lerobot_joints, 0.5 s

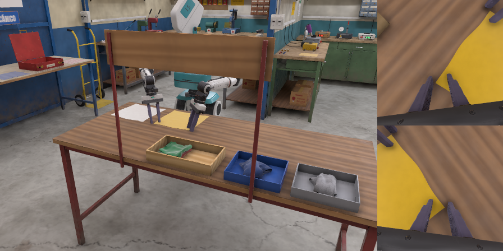R joints 73 -1 -68 44 66 -75 -6, 637 25 816, 19 24 -95, 72 -69 -3, 39. L joints 69 37 -66 61 79 -76 -25, 635 272 816, 20 -24 -95, -69 -72 3, 37. Torso joints 317. Base. Camera 2105 991 1523, -82 -41 -39, -44 90 0
{"right_j1.pos": 73.3, "right_j2.pos": -0.6, "right_j3.pos": -68.3, "right_j4.pos": 44.0, "right_j5.pos": 66.2, "right_j6.pos": -74.7, "right_j7.pos": -5.6, "right_grip.pos": 30, "left_j1.pos": 69.4, "left_j2.pos": 37.4, "left_j3.pos": -65.6, "left_j4.pos": 60.5, "left_j5.pos": 79.5, "left_j6.pos": -76.2, "left_j7.pos": -25.0, "left_grip.pos": 29, "t1.pos": 317.2, "forward.pos": 0.0, "left.pos": 0.0, "turn_left.pos": 0.0}

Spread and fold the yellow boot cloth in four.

{"right_j1.pos": 72.9, "right_j2.pos": -0.6, "right_j3.pos": -68.4, "right_j4.pos": 44.9, "right_j5.pos": 66.0, "right_j6.pos": -74.6, "right_j7.pos": -4.8, "right_grip.pos": 20, "left_j1.pos": 68.7, "left_j2.pos": 37.8, "left_j3.pos": -65.7, "left_j4.pos": 62.5, "left_j5.pos": 78.9, "left_j6.pos": -75.6, "left_j7.pos": -23.1, "left_grip.pos": 20, "t1.pos": 316.9, "forward.pos": 0.0, "left.pos": 0.0, "turn_left.pos": 0.0}
